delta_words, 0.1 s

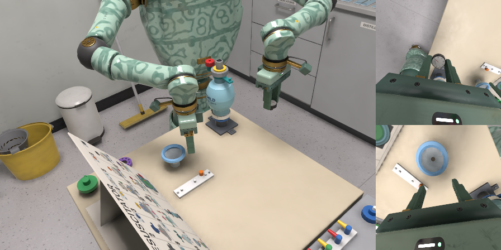R -55 624 687, 0 100 1, -10 -1 99, 66. L 200 565 772, 0 100 0, -70 0 -72, 33. Base. Camera 712, -6 63 77, 100 10 0

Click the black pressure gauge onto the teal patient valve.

R left 38 up 6 near 1 cw 9 L left 21 up 31 away 8 cw 6 close 5
